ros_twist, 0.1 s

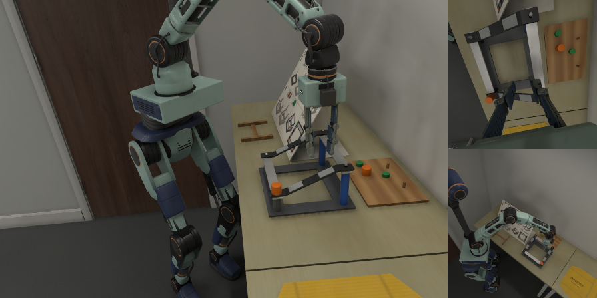R 610 43 148, 0 1 -100, 59 81 1, 37. Base. Camera 1054 -613 566, -70 55 -46, 66 75 -11

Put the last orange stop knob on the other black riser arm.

twist: {linear: {x: 0.024, y: 0.080, z: -0.002}, angular: {x: 0.00, y: 0.00, z: 1.64}}
gripper: {position: 0.037}
cmd_vel: {linear: {x: 0.000, y: 0.000}, angular: {z: 0.00}}
